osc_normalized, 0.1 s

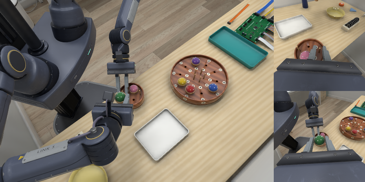R 419 -163 197, -18 82 -54, 98 21 0, 38. L 373 -72 60, 22 -78 -59, -96 -27 0, 20. Camera 611 -417 760, -22 45 -87, 95 29 -10

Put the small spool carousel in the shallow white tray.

[0.000, 0.000, 0.000, 0.000, 0.000, 0.000, 0.47, 0.000, 0.000, 0.000, 0.000, 0.000, 0.000, 1.00]
